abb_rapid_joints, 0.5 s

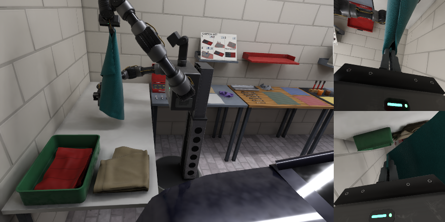R joints 74 23 -86 69 -24 41 60, 629 18 973, -5 97 -24, -100 -5 0, 3. L joints 142 15 -95 52 -64 71 80, 512 33 1489, -1 -82 -58, 100 -1 0, 4. Torso joints 707. Base. Camera 346 1347 1626, -14 -87 -46, -99 12 7
T_ROB_R: MoveAbsJ [74.5,23.4,-86.1,69.4,-23.6,40.8,59.6], vmax, fine, tool0;
T_ROB_R: g_MoveTo 3.0;
T_ROB_L: MoveAbsJ [141.6,15.3,-95.1,52.0,-63.9,71.2,80.4], vmax, fine, tool0;
T_ROB_L: g_MoveTo 4.2;
Set_torso [706.9];
Set_base [0.0,0.0,0.0];

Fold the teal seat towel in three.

T_ROB_R: MoveAbsJ [78.8,17.6,-87.9,58.5,-26.1,43.1,60.2], vmax, fine, tool0;
T_ROB_R: g_MoveTo 0.3;
T_ROB_L: MoveAbsJ [136.9,18.9,-76.3,65.5,-68.6,55.0,89.7], vmax, fine, tool0;
T_ROB_L: g_MoveTo 3.1;
Set_base [0.1,0.0,0.0];
